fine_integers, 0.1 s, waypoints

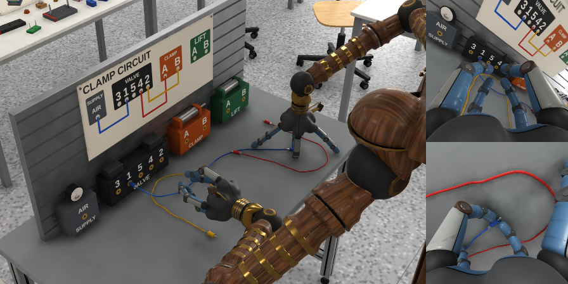R 569 -294 0, 0 0 -100, -55 84 0, 15, tips 0 -17 163, 146 0 157, 0 18 163, -145 0 159. L 642 194 146, 100 -2 -4, 4 -17 98, 31, tips 0 25 179, 25 0 179, 0 -25 179, -25 0 179. Base. Camera -217 1160 1286, 50 -62 -61, -78 -63 0
56950,-29416,17,-9000,30053,-12,1460,0,-1651,16273,14581,2,15741,9,1770,16265,-14454,12,15897,64171,19439,14565,13789,11375,12987,3054,0,2497,17909,2458,-1,17863,15,-2517,17877,-2514,-1,17856,0,0,0

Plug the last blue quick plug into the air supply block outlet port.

56951,-29443,-81,-9017,30160,62,635,0,-1162,16278,14574,2,15749,9,1285,16272,-14623,13,15783,64184,19418,14567,13869,11284,13015,3026,0,2443,17887,2492,-18,17875,30,-2568,17882,-2543,13,17861,45,0,-8
